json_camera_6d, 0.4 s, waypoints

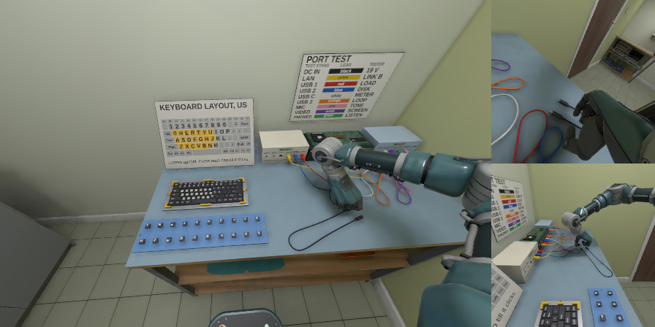R 358 139 597, 23 60 77, 42 65 -64, 11, tips 17 29 107, 18 65 108, 6 43 74, -10 40 66, -22 39 59. Base. Head -4 45. Camera 573, 0 -70 -71
{"arm": {"position": [0.358, 0.139, 0.597], "rotation": [0.877, -0.470, 0.101, 0.420, 0.648, -0.635], "gripper": 0.011, "thumb": [0.017, 0.029, 0.107], "index": [0.018, 0.065, 0.108], "middle": [0.006, 0.043, 0.074], "ring": [-0.010, 0.040, 0.066], "little": [-0.022, 0.039, 0.059]}, "base": [0.000, 0.000, 0.000], "head": [-0.070, 0.786]}

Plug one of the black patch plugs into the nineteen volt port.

{"arm": {"position": [0.374, 0.153, 0.608], "rotation": [0.887, -0.454, 0.088, 0.399, 0.655, -0.642], "gripper": 0.005, "thumb": [0.017, 0.032, 0.105], "index": [0.018, 0.062, 0.106], "middle": [0.006, 0.043, 0.074], "ring": [-0.010, 0.040, 0.065], "little": [-0.021, 0.039, 0.059]}, "base": [0.000, 0.000, 0.000], "head": [-0.070, 0.786]}
